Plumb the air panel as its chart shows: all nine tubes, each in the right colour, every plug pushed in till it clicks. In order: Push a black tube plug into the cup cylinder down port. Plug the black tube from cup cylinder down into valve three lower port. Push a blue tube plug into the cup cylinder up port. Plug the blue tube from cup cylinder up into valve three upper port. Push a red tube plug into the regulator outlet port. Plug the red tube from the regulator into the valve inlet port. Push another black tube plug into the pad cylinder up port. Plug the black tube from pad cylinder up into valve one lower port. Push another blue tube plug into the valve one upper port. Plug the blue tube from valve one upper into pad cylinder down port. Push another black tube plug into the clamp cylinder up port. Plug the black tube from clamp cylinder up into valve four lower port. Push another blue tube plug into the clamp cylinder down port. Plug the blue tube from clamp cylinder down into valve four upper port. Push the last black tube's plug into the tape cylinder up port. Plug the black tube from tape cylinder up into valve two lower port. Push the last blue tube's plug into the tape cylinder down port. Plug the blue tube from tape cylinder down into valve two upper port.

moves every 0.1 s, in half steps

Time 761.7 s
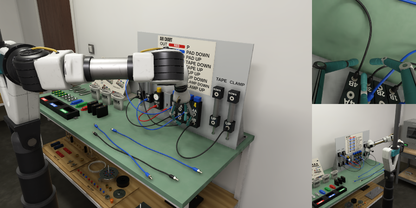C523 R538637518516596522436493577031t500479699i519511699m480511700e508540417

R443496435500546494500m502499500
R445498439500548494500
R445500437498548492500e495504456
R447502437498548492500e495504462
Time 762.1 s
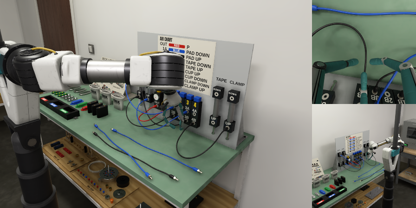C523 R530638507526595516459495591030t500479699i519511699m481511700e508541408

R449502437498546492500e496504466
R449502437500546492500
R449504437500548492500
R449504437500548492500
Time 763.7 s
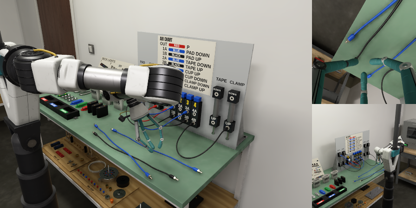C523 R501641463541589478559493581030t500479699i519511699m481511700e506549400

R476506468500524496500e494534480
R478510470498522496500e488574470
R480516466498522496500e479600458
R483520464500522496500e475592452
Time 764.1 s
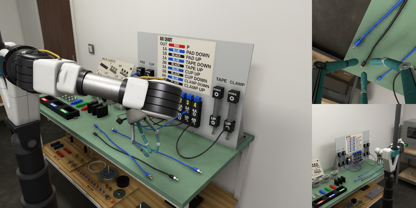C523 R498642458539588473567493574030t500479699i519511699m481511700e505558397

R483524462500522496500e475574456
R485530464500520496500e477556462
R494544470
R500548478500508498500
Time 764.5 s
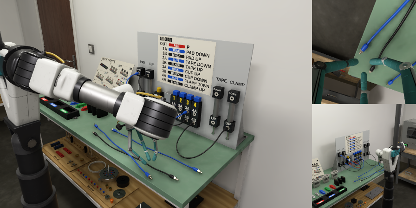C523 R496649451537587468575492565030t500479699i519511699m481511700e502569391

R502536486
hold
hold
hold
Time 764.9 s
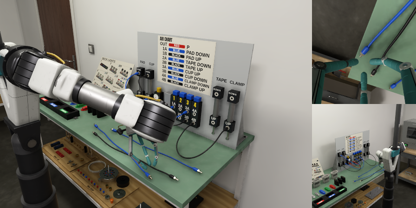C523 R497652450537587468576491564030t500479699i519511699m481511700e501570390

R494526504500506500500
R492552508500512500500
R492562508500514500500
R496550506t500503500i498499500m502499500
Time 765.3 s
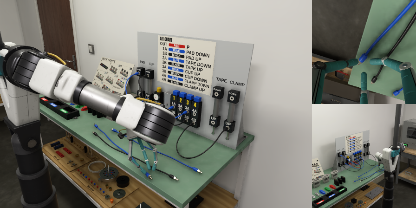C523 R496660451535587466580492560030t500479699i519511699m481511699e501574393

R496534502t500505500i496497500m504498500
R498522500t500505500m504498500
R496514500t500505500i496498500m504498500
R498512500t500499500i497498500m504498500
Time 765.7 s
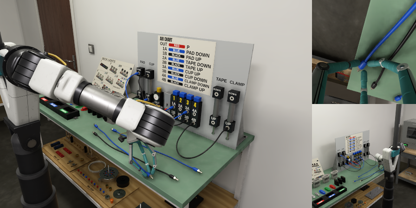C523 R496664451535587466580491559017t500484700i511508698m486508699e500576394

Rt500499500i502500501m504497500
Rm504497500
Rm504497500
Rt500504499i498496500m506497498
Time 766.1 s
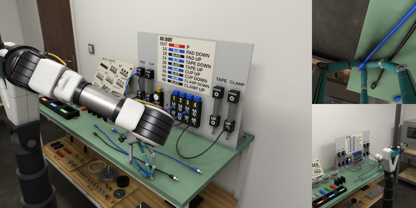C523 R496664452535587466580491559015t500483699i509508698m489506700e500576394

Rt500514495i487490495m517490492
Rt500523491i476484489m527484486
R498496498t500524491i475483487m525483487
R498486500t500524491i477481487m520482488
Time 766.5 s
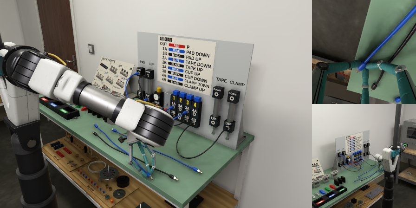C523 R496665451535587466580491559008t500486698i505507697m496506697e500576394

R498472500i479481487m520481488
R498460500t500516495i487485493m511485494
R498450500i488485493m510485494e504476492
R496448500e506472492
